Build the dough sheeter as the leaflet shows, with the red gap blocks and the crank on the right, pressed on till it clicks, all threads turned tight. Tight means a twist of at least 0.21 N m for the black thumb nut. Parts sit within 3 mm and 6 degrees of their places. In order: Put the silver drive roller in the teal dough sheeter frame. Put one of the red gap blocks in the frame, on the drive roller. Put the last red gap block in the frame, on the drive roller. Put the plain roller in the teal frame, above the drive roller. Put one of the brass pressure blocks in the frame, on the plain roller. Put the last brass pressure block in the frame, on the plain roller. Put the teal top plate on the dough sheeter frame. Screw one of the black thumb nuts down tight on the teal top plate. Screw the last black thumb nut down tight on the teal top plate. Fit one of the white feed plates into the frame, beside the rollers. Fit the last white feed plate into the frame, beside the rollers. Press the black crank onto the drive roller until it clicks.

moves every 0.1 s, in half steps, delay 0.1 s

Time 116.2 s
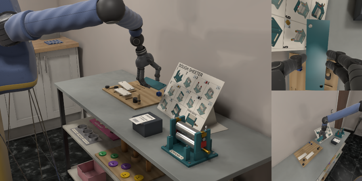C520 R517653714531595509419531449050t500463676i515535678m485535678e466537608

R528476399494500497500e461500425
R528476397494502497500e460502429
R530476397494502499500e460506431
R528480397492502499500e461506437
R528482397e460506441
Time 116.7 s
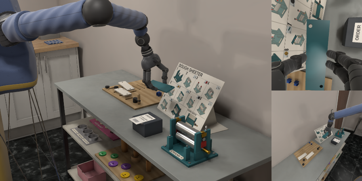C520 R525648686532595504419529448050t500463676i515535678m485535678e455537589

R528482399494500497500e458508441
R528482397492500499500e460508445
R528484397492502499500e463510452
R530486397494502499500e463510454
R530486397494502501500
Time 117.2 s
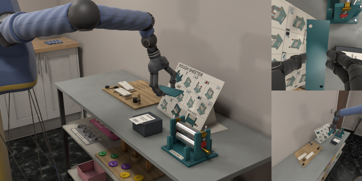C520 R533645658532595499419527447050t500463676i515535678m485535678e444539574

R530486397493502505500
R528490397495502509500
R530492395494502513500e488506486
R530494397496500516500e498500498
R532496398497500518500e507498507
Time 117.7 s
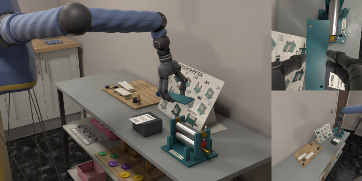C520 R542644629522597495417516447050t500463676i515535678m485535678e439540568

R532500398497502518500e512502512
R530504397497502518500e521502521
R529512401499500518500e528506529
R526518411500500516500e533510533
R518524438500500512500
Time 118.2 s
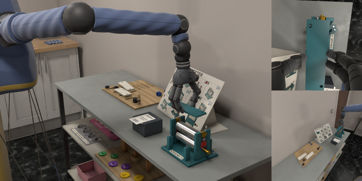C520 R550648602505600496415502447050t500463676i515535678m485535678e444541573

R509524467499500506500
R500514488
hold
hold
R498494502
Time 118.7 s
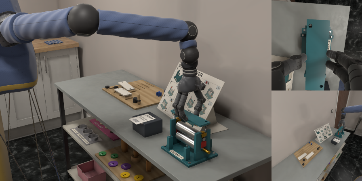C520 R551652598502600495415500447050t500463676i515535678m485535678e446542575

R498498502
R498502502
R498506500500502500500
R498510500
R498510502
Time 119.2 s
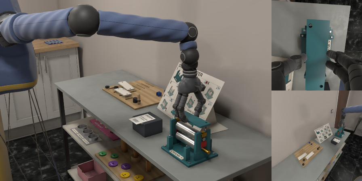C520 R552654597502600495415499448050t500463676i515535678m485535678e446543575

R496510501
R496510501
R496510501
R498508502
R498508502
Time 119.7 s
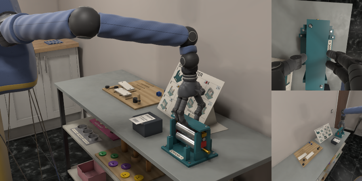C520 R551658597502600495414499448050t500463676i515535678m485535678e447545575

R498508502
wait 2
R496496501
hold
R498498502t500521494i500484496m500483496
Rt500507499i500494499m500494499
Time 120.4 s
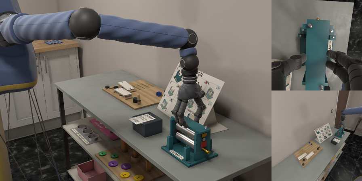C520 R552660597502600495414499448051t500462676i515535678m485535678e447546575

Rt500499500i500501500m500501500
Rt500498500i500502500m500502500
Rt500497500i500503500m500503500
Rt500496500i500504500m500504500
Rt500493500i500507500m500507500
Rt500496500
hold
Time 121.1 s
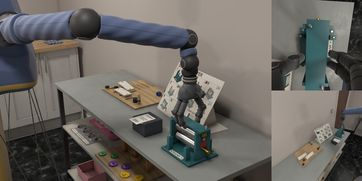C520 R552660597502600495414499448065t500455676i515542678m485542678e447546575

hold
R496492501
R496472501
R495450505t500504500i500496500m500496500
R486430524500500498500t500512500i500488500m500488500e492472499
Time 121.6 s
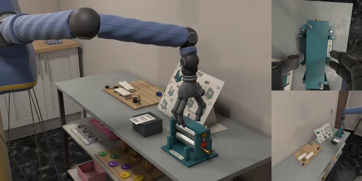C520 R551655598502600496415500448066t500455676i515543678m485543678e446544575

R475424545499502494500
R461438569500502490500t500511500i500489500m500489500
R450460587500502486500t500506499i500495499m500495499
R446478599500502486500t500502500i500498500m500497500
R446486601500504486500t500506499i500496499m500495499e486500486
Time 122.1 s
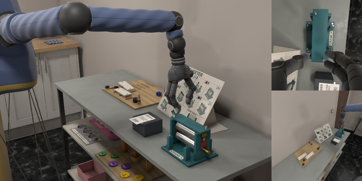C520 R542642616513599495414509450039t500469676i515530677m485530678e438540567

R448494603502504486500t500514497i500490498m500489498e489498490
R446496603504502486500t500501500i500499500m500499500
R444500601504502488500t500496501i500502501
R446500601506502489500
R446504603506502489500m500503501e511500510
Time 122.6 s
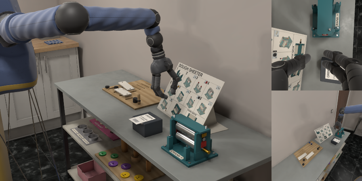C520 R527642646527596496415522453036t500470676i515529678m485528678e437540567

R446506601507502491500e516496517
R446506601507502493500e523498524
R446508601507502495500e528500529
R448508599508502499500e533496537
R448508599508502501500e536496542
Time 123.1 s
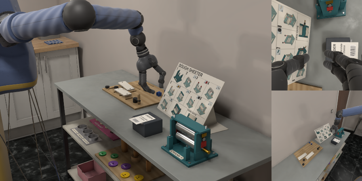C520 R515644670532595500415529456037t500470676i515529678m485529678e445537575

R448510599508502503500e539496549
R448510599508502503500e540498553
R448512601508500503500e540498555
R446512599508500503500e541500561
R446512599508502503500e541502563
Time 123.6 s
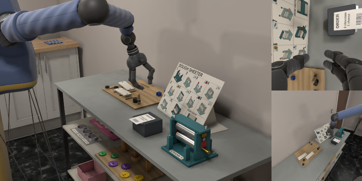C520 R502648696530595505414529459037t500470676i515529678m485529678e456535591

R448512599508502503500e541504565
R448516599508502503500e540506569
R448514599508502503500e539506573
R447516597508502503500e537508576
R446516599508502503500e536514580
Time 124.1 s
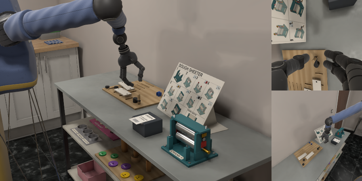C520 R488653723528596510412530463037t500470676i515529678m485529678e468534613

R448516599508502503500e534516582
R448516599508502503500e532514584
R449518597506500503500e529518585
R449518597505500505500e525518587
R449518597505502507500e522522594
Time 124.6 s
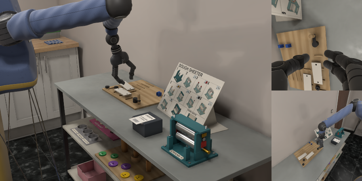C520 R475658749525596515410529466037t500470676i515529678m485529678e476537639

R451518598503502509500e520522596
R450520600500502510500e517524602
R448520599498502512500e510520607
R448522599496504512500e508526606
R451522598496504514500e502526608
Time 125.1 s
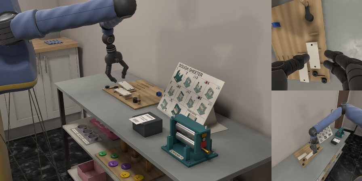C520 R462664775516598513407520468037t500470676i515529678m485529678e480542669

R451522598494502513500
R451524598494502511500
R451526598492502511500
R451528598492502511500
R451530594491504509500e474530615
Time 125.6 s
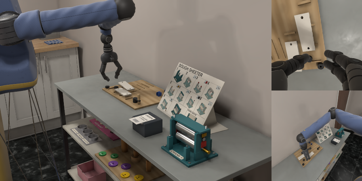C520 R448673804504600505405505470037t500470676i515529678m485529678e477550700

R456530586491504507500e472526605
R466528566493502505500
R478524541495500503500
R489512519500500502500
hold
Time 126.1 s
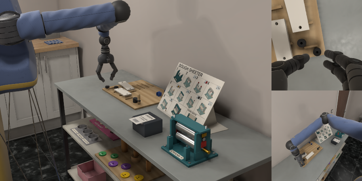C520 R442679816500600500404500471037t500470676i515529678m485529678e471555719

hold
hold
R500520500
R500540498
R500546498498500500500
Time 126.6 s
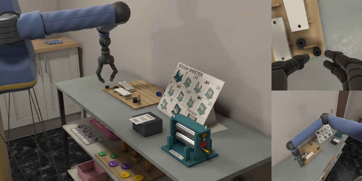C520 R442683815500600500404500471037t500470676i515529678m485529678e472558719

R500538500
R498532502
R496526499
R498514500
hold
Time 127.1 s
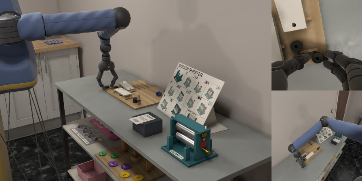C520 R442691815500600500404500471037t500470676i515529678m485529678e471564721

Rt500503500i500497500m500496500
Rt500504500i500496500m500495500
hold
Rt500504500i500496500m500495500
Rt500504500i500496500m500495500
Ri500496500m500495500
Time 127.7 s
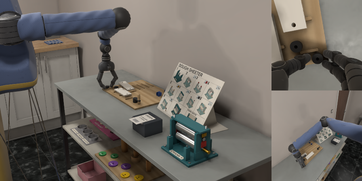C520 R442691815500600500404500471028t500474676i515524678m485524678e471564720

Rt500504500i500496500m500495500
Rt500504500i500496500m500495500
Rt500499500i500496500m500499500
Ri500499500
Rt500504499i500498499m500497499
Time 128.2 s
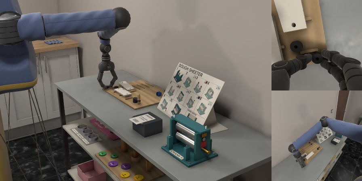C520 R442691815500600500404500471022t500476676i515520678m485520678e471564720

Rt500508498i500497499m500494498
Rt500511497i500494498m500492498
hold
hold
R498480500i500494498m500492497
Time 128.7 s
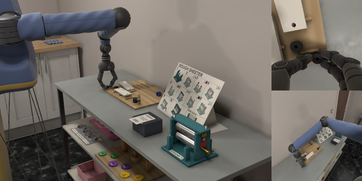C520 R442691815500600500404500471019t500478676i515519678m485520678e471564720

R501458494500500498500
R510436473505496497500e515452458
R520424450507492495500e523442427
R531426428509490491500e527444403
R535438414510490489500e527452387
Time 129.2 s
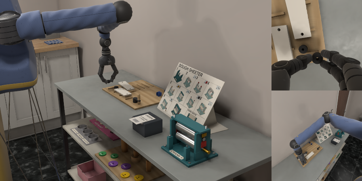C520 R448674803505600506406507466019t500478676i515519678m485520678e476552706

R541448407510488489500e522454382
R541456407508488489500
R541462405506488487500
R541464405506488487500
R541468403504486486500
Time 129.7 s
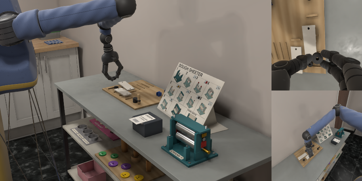C520 R459664780515598514412520458019t500478676i515519678m485520678e480541674

R543470403502488486500e495474386
R543472403500488486500e491476389
R543472403498488488500e485478388
R544474401494488489500
R543476401491488491500
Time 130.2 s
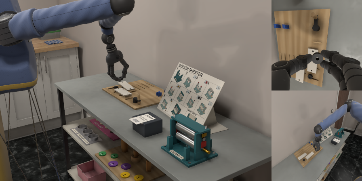C520 R471657754524596517420529448019t500478676i515519678m485520678e477535644

R543476403491488493500
R543478401491488495500e471492398
R543478401491488495500e467490402
R545480404490488497500e464494405
R545480402488488496500e462498407
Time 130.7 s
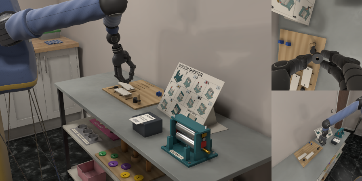C520 R484652727527595513428529436019t500478676i515519678m485520678e468532616

R545482402488488496500e459500409
R543482401489488494500e457504410
R543482401489488494500e455506412
R543484401488490496500e454508416
R545484402490490497500e453512424
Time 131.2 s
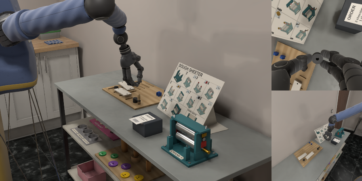C520 R497647697530595507438524425019t500478676i515519678m485520678e457532593

R545486402488488496500e453514426
R546486400488488498500e452516428
R545488402490488500500e455514438
R545488402490488500500e456514443
R545490402489488504500e461514451
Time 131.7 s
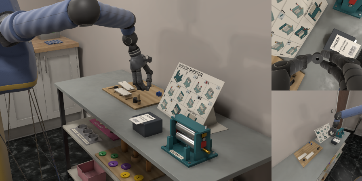C520 R509645672529596502447518417019t500478676i515519678m485520678e444535575

R548490400491488509500e468516461
R548492400490488511500e473512467
R547492402492488511500e478508474
R545496402494488513500e483506481
R546496400496488516500
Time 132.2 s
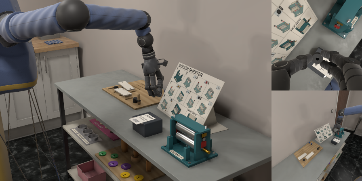C520 R523644642517599499456507410019t500478676i515519678m485520678e437537567

R546500400496486516500
R547504402498486516500
R545512406500488516500e516502515
R540520413500488516500
R528524438498492512500
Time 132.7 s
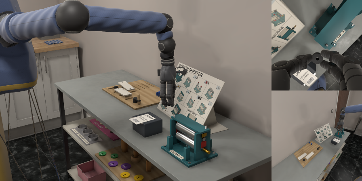C520 R534648619503600501466501406019t500478676i515519678m485520678e438538568

R516524464499496506500
R504514486
hold
hold
R498496502
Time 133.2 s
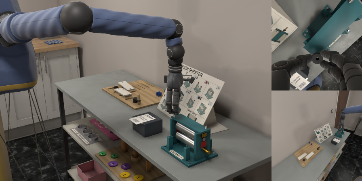C520 R536651614500600501468500405019t500478676i515519678m485520678e440539570

hold
R498500502
R498502502
R496506501
R496506501
